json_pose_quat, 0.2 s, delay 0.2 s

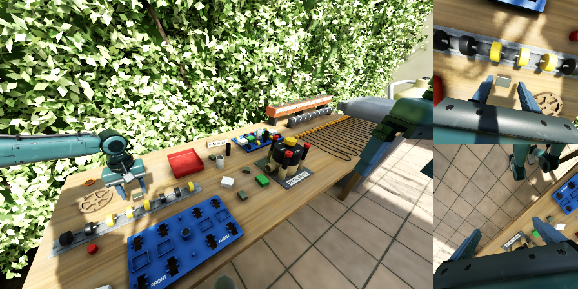R 330 -312 285, 0 0 -100, 0 100 0, 110. L 449 313 44, -1 1 -100, -52 86 1, 52. Base. Camera 119 4 461, 85 4 -53, 5 -100 0
{"right": {"position": [0.330, -0.312, 0.285], "rotation": [0.001, -0.001, -1.000, -0.001], "gripper": 0.110}, "left": {"position": [0.449, 0.313, 0.044], "rotation": [0.003, 0.269, -0.963, -0.005], "gripper": 0.052}, "base": [0.000, 0.000, 0.000]}

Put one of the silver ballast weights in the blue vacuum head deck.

{"right": {"position": [0.330, -0.312, 0.286]}, "left": {"position": [0.453, 0.314, 0.045], "rotation": [0.005, 0.269, -0.963, -0.001]}}
